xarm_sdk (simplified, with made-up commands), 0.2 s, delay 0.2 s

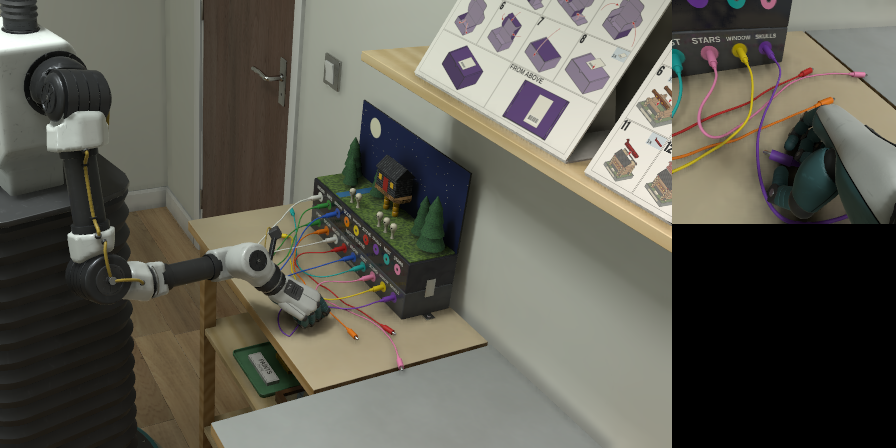R 425 -382 -4, 37 23 -90, 53 -85 0, 11, tips 18 29 106, 17 65 107, 6 44 74, -10 40 66, -22 39 59. Base. Camera -600 -1554 1067, 60 65 -47, 76 -65 8
arm.set_servo_cartesian([424.8, -382.0, -3.8, -179.9, -25.9, 31.8])
arm.set_gripper_position(97)
arm.move_thumb(17.5, 28.5, 105.9)
arm.move_index(17.5, 65.3, 107.3)
arm.move_middle(6.3, 43.5, 74.4)
arm.move_ring(-9.7, 40.4, 65.9)
arm.move_little(-21.6, 39.2, 59.4)
base.move(0.0, 0.0, 0.0)

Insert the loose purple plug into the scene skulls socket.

arm.set_servo_cartesian([424.4, -381.7, -4.9, -179.8, -25.8, 31.8])
arm.set_gripper_position(30)
arm.move_thumb(17.5, 33.4, 106.0)
arm.move_index(18.4, 59.5, 107.4)
arm.move_middle(6.3, 43.5, 74.5)
arm.move_ring(-9.7, 40.5, 65.9)
arm.move_little(-21.4, 39.2, 59.5)
base.move(0.1, -0.2, 0.0)
